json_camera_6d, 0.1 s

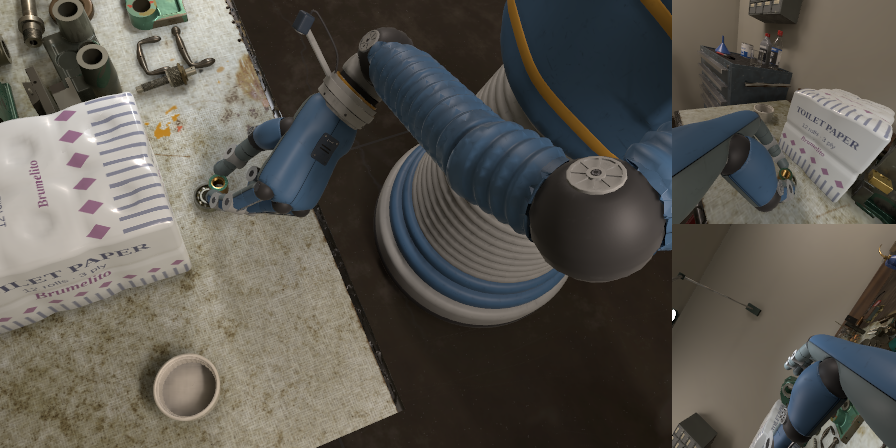R -151 -556 944, -11 85 -51, -94 -26 -23, 154, tips 26 -17 196, 37 167 199, 7 168 200, -22 168 194. L -175 -63 931, -78 16 61, 10 -92 38, 10, tips 26 -49 197, 30 -98 200, 11 -72 101, -19 -69 90. Camera 909, 11 -37 -92
{"right": {"position": [-0.151, -0.556, 0.944], "rotation": [0.328, -0.453, -0.829, -0.938, -0.261, -0.228], "gripper": 0.154, "thumb": [0.026, -0.017, 0.196], "index": [0.037, 0.167, 0.199], "middle": [0.007, 0.168, 0.200], "ring": [-0.022, 0.168, 0.194]}, "left": {"position": [-0.175, -0.063, 0.931], "rotation": [-0.621, -0.353, -0.700, 0.099, -0.921, 0.376], "gripper": 0.010, "thumb": [0.026, -0.049, 0.197], "index": [0.030, -0.098, 0.200], "middle": [0.011, -0.072, 0.101], "ring": [-0.019, -0.069, 0.090]}}

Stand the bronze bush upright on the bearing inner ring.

{"right": {"position": [-0.151, -0.556, 0.944], "rotation": [0.329, -0.453, -0.829, -0.937, -0.262, -0.230], "gripper": 0.154, "thumb": [0.026, -0.017, 0.196], "index": [0.037, 0.167, 0.199], "middle": [0.007, 0.168, 0.200], "ring": [-0.022, 0.168, 0.194]}, "left": {"position": [-0.187, -0.062, 0.938], "rotation": [-0.621, -0.353, -0.700, 0.099, -0.921, 0.377], "gripper": 0.000, "thumb": [0.030, -0.072, 0.190], "index": [0.033, -0.075, 0.192], "middle": [0.011, -0.072, 0.101], "ring": [-0.019, -0.068, 0.090]}}
